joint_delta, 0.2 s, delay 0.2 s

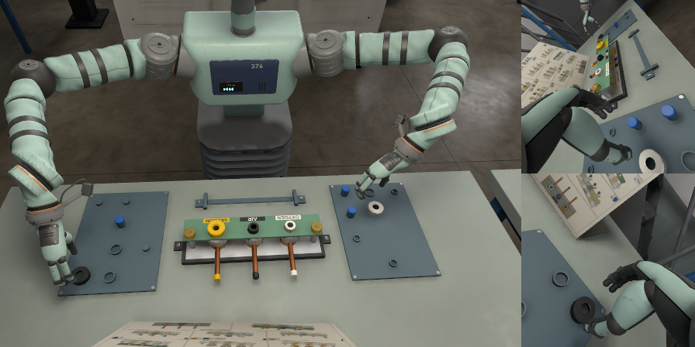R joints 81 84 -72 88 101 -55 35, 611 -388 67, 0 0 -100, 99 13 0, 53, tips 13 6 104, 20 72 106, 5 73 105. L joints 86 97 -75 110 143 -61 -25, 472 290 107, 0 -1 -100, -43 90 -1, 54, tips 12 -6 105, 20 -72 105, 5 -73 105. Torso joints 197. Base. Camera 988 -31 771, -65 7 -75, 7 100 2

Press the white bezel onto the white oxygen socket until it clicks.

R500499500499500500500499t500500500i500501500m500500500 L430521491478522531390501t500500500i500500500m500500500 B500500500
